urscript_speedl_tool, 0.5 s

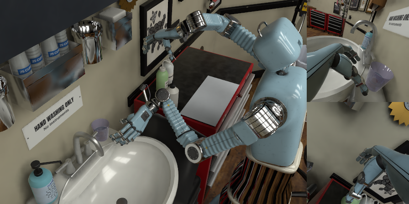R 30 677 1204, 0 100 0, -87 0 49, 108, tips 16 23 126, 25 155 127, 7 155 127, -11 156 122, -28 156 103. L -145 919 963, -80 56 20, 25 0 97, 93, tips 16 -34 127, 25 -144 127, 6 -144 127, -11 -145 122, -28 -147 106. Camera 988, 1 62 78, 100 -1 0

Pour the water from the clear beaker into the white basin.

speedl(in_tool([0.000, 0.000, 0.000, 0.00, 0.00, 0.00]), a=5) # right
rq_move(0) # right
set_thumb([0.000, 0.000, 0.000]) # right
set_index([0.000, 0.000, 0.000]) # right
set_middle([0.000, 0.000, 0.000]) # right
set_ring([0.000, 0.000, 0.000]) # right
set_little([0.000, 0.000, 0.000]) # right
speedl(in_tool([0.022, -0.003, 0.112, 0.00, 0.00, 0.00]), a=5) # left
rq_move(35) # left
set_thumb([0.000, 0.000, 0.000]) # left
set_index([0.000, 0.000, 0.000]) # left
set_middle([0.000, 0.000, 0.000]) # left
set_ring([0.000, 0.000, 0.000]) # left
set_little([0.000, 0.000, 0.000]) # left
